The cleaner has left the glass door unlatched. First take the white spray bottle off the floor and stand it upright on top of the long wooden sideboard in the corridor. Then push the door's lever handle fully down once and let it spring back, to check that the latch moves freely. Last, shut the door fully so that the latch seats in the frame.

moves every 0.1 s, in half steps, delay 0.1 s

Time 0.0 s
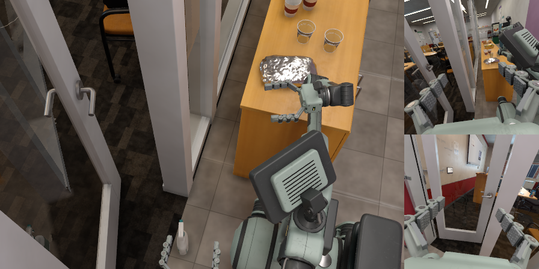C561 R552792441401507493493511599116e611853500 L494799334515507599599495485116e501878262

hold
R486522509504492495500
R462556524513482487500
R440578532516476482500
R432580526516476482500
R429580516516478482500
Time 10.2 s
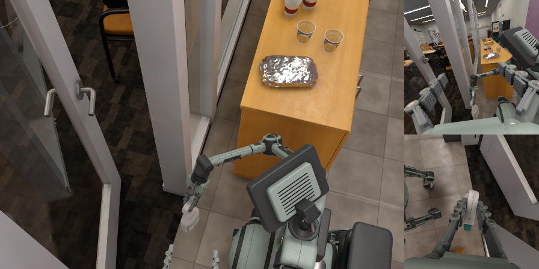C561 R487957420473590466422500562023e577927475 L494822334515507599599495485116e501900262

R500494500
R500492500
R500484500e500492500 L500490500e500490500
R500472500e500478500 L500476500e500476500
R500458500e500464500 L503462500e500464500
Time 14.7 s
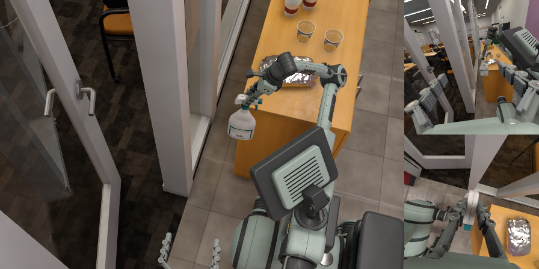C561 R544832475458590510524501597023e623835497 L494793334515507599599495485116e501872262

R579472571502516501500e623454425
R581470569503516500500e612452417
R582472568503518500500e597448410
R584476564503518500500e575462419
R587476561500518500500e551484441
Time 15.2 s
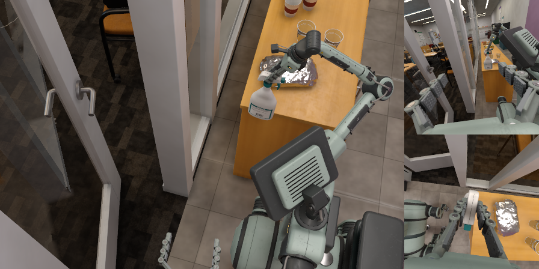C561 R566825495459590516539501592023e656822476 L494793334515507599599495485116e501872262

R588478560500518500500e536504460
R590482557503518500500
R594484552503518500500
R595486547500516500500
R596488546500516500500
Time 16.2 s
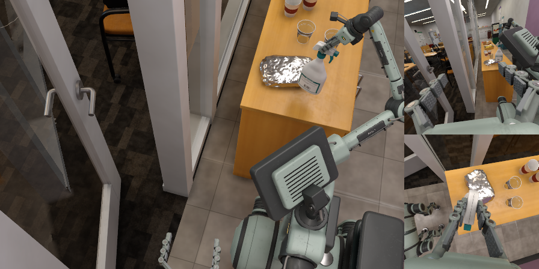C561 R623820524467590529567500574023e674824453 L494793334515507599599495485116e501872262

R600496534500518500500
R600502534500518500500
R594512532500520500500e506510489
R570542524500514500500e509536492
R543570516e510562493
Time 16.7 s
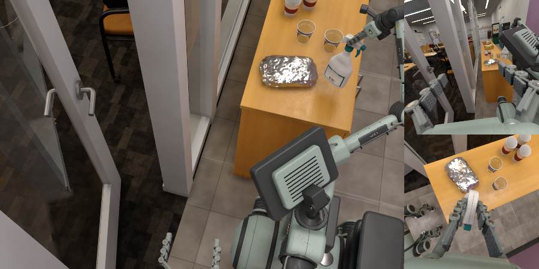C561 R649825533472590534578500563023e676827449 L494793334515507599599495485116e501872262

R518572509500500500500e509562492
R502558501e506544492
R497540498
R500528497
R500512497
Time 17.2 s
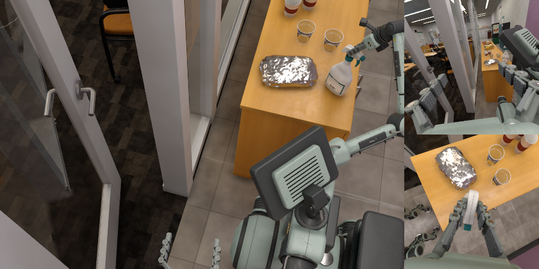C561 R651841534472590535578500562023e678839447 L494793334515507599599495485116e502872262

hold
hold
hold
R498508499498500499540
R498508499498500499540
R500508500497500500540
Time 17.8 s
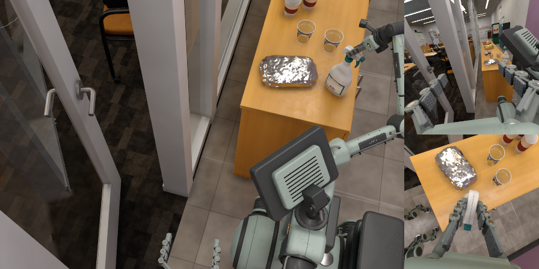C561 R651841534473589535578499563023e679840446 L494793334515507599599495485116e502872262

R502506501497500500540
R500500500500500500540
R498498499500500500536
hold
hold
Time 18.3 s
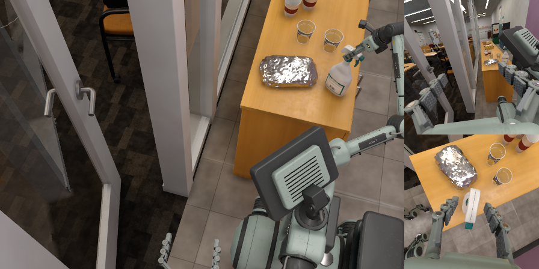C561 R651842534473590534578500562072e679840446 L494793334515507599599495485116e502872262

hold
hold
R502488497
R510466490
R508448483502498501500
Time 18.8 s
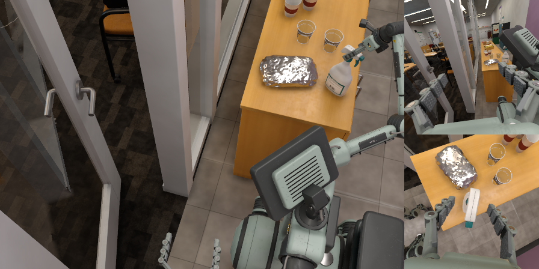C561 R652840533473590534578500562080e679839446 L494793334515507599599495485116e502872262

R499438482502496501500
R480440490504490505500
R458450503506482509500
R447460510509478512500
R446466511509480512500e484500533
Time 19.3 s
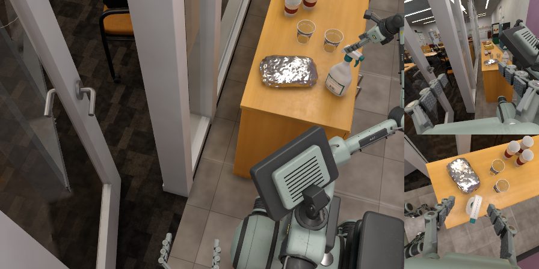C561 R646825531464587534571501570080e677831449 L494793334515507599599495485116e502872262

R458476508506484509500e487502527
R481490505e493504512
hold
hold
hold
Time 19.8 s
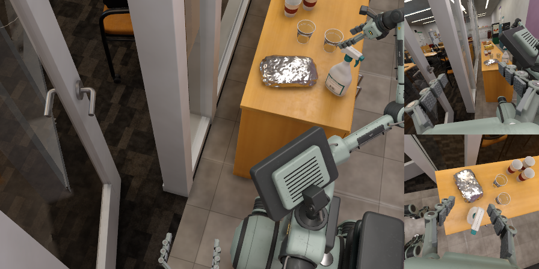C561 R639821532457584534564502577080e675831454 L494793334515507599599495485116e501872262

R459506484506488502500
R418510465512474504500
R404510457515468504500
R403510456515466504500
R401512455515466504500
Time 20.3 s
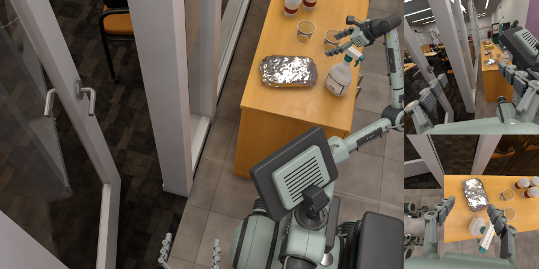C561 R622823525449580532549496587080e675838454 L494793334515507599599495485116e501872262

R401512455512466504500
R401512455514466505500
R400512456514466505500e480534530
R401510455514464505500
R401508455515464504500
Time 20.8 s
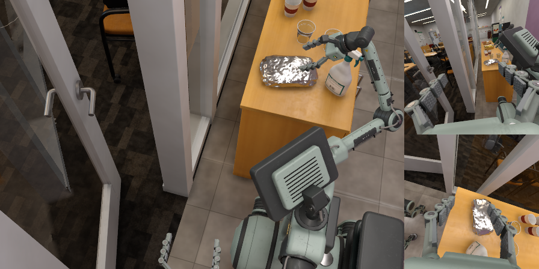C561 R592826511436573524516483597080e670849461 L494793334515507599599495485116e501872262

R401508455515466504500
R400508453514466505476 L500500500
R401508452514466505500
R402506453515466507500e464504540
R402504453518468506500
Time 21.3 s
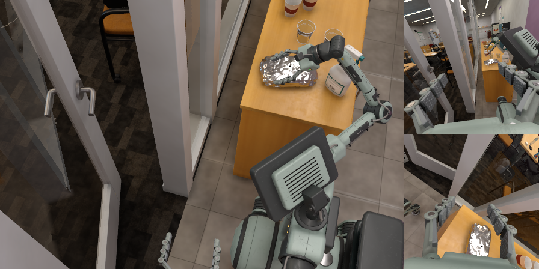C561 R565828498427568512486469594073e662851471 L494793334515507599599495485116e501872262

R402504453520472503500
R404504451524476501500
R404504451527480501500
R404502451527482501500e440476552
R404500451526482502500
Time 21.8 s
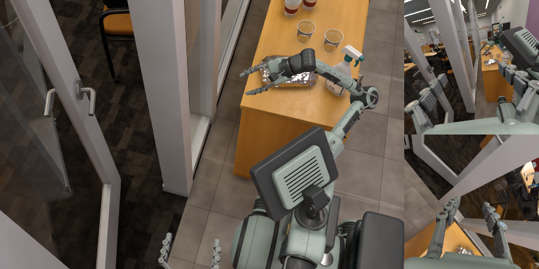C561 R540830486425565511468451581056e653846481 L494793334515507599599495485116e501872262

R404498451529482502500
R404498451529482502500
R402496450527482501500
R404496451527482501500
R402496453529480502500
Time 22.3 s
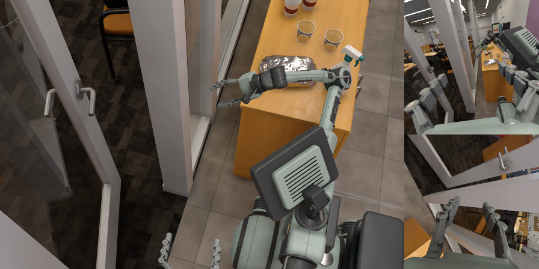C561 R514829472423562514456432559056e628837496 L494793334515507599599495485116e501872262

R403496456530480503500
R401498462530480503500
R400498466532480502500
R399500473527484501500e395488495
R399500478523490503500
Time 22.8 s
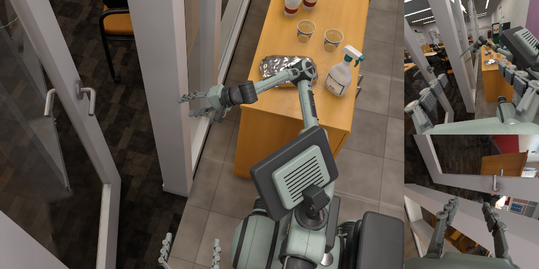C561 R486828461420557516448419528056e595834501 L494793334515507599599495485116e501872262

R397500484519494502500
R392504490514498501500
R392506500514500501500
R392506506514500501500
R393506511513500503500
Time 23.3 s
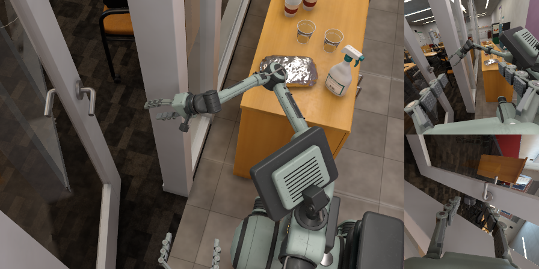C561 R454829458419555523446416511056e563831494 L494793334515507599599495485116e501872262

R394508517513500503500e434496467
R393510521516500502500e437492464
R393510521516500502500
R396518524513500503500
R401526527509500502500
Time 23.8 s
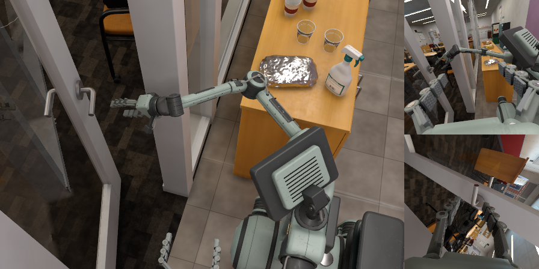C561 R427832462419551529447415501056e548830485 L494793334515507599599495485116e501872262

R406536531506500502500
R411540530
R429540526
R449532521
R467524517
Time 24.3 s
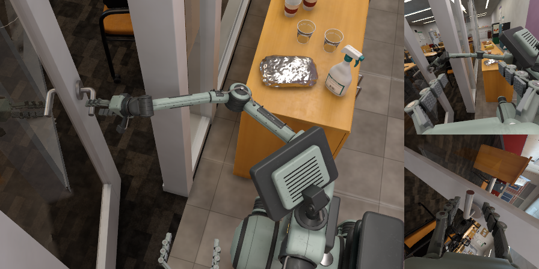C561 R403842469419550530447415498056e532833472 L494793334515507599599495485116e501872262

R477516513
R488510509
hold
hold
hold
R496510502506500499500
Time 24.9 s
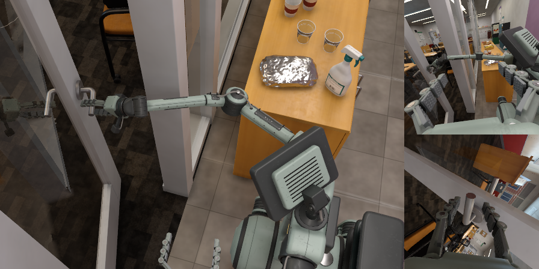C561 R400845471419550531447415498056e530834470 L494793334515507599599495485116e501872262

R494520501512500501460
R497516500509500502460
R500506503503500500460
R500500500
hold
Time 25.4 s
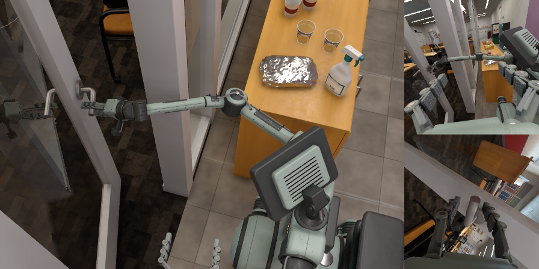C561 R399847471419548533448415493056e530835470 L494793334515507599599495485116e501872262

R500500500500500500460
R502500501500500500462
hold
hold
hold
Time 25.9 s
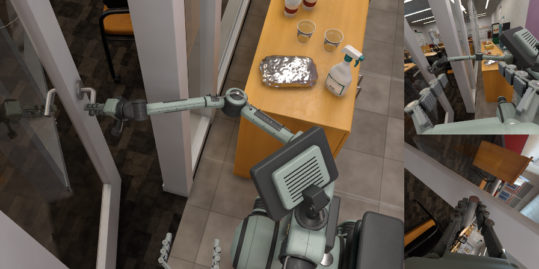C561 R399847471418547533448415494020e530835470 L494793334515507599599495485116e501872262

R500506500503500500500
R499516502513496500500
R499528504524492498500
R500534507530490498500
R499538512531488499500
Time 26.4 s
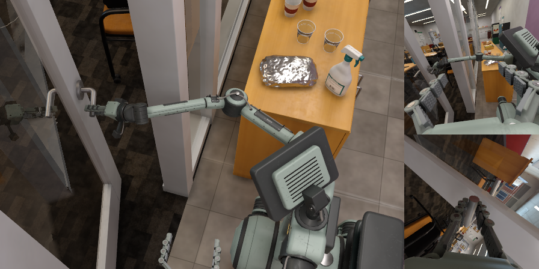C561 R399850471418543537448417482020e531837471 L495793334515507599599495485116e501872262

R499540514531488496500
R498540519532488494500
R499540522532488494500
R498540526530490493500
R499536527526492492500
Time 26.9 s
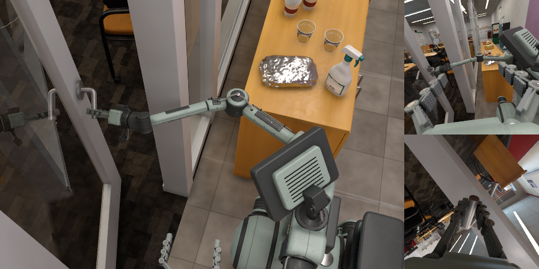C561 R399857474415532541450427453020e533840473 L495793334515507599599495485116e501872262

R499532527520494493500
hold
R501520518504498495500
hold
hold
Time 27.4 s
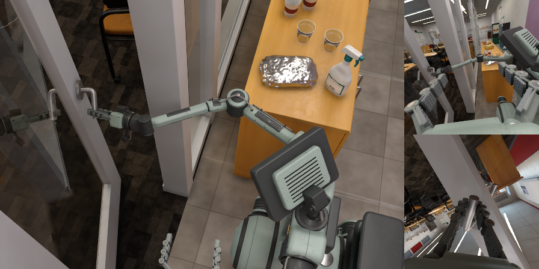C561 R398859476414529542450435443019e533841473 L495793334515507599599495485116e501872262

R502518517501500496538
hold
hold
hold
hold
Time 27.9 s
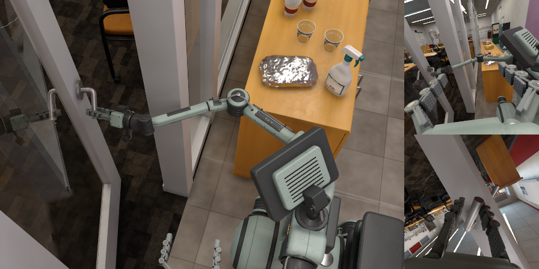C561 R399860477414529542450435443049e534841474 L495793334515507599599495485116e501872262

hold
R498514506498502496500
R498504499488504499500
R500496490476506502500
R500490487472508501500
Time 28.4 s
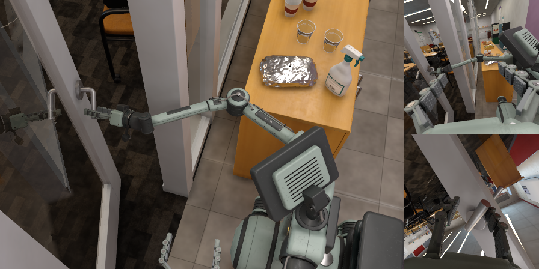C561 R399858476414532541450431448059e533841474 L495793334515507599599495485116e501872262

R501488486472508501500
R500484487472508501500
R500482487472508501500
R499480489472510501500
R499480489472510501500
